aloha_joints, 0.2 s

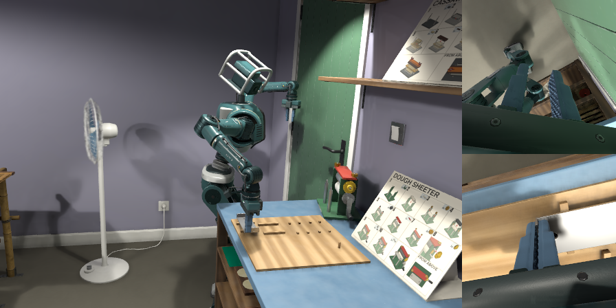R joints 71 122 -103 87 102 -62 -54, 97 -690 39, -2 -1 -100, -26 97 -1, 2. L joints -1 116 22 116 -57 96 92, 329 357 319, -1 0 -100, 86 -52 -1, 27. Torso joints 367. Base. Camera 88 -1996 630, -5 97 -23, 100 6 4
[-0.014, 2.031, 0.385, 2.018, -0.997, 1.676, 1.598, 0.24, 1.238, 2.129, -1.801, 1.515, 1.773, -1.086, -0.941, 0.02, 0.367, 0.000, 0.000, 0.000]

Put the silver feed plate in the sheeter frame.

[-0.015, 2.030, 0.384, 2.017, -0.997, 1.676, 1.597, 0.24, 1.207, 2.158, -1.710, 1.560, 1.769, -1.147, -0.904, 0.00, 0.367, 0.000, 0.000, 0.000]
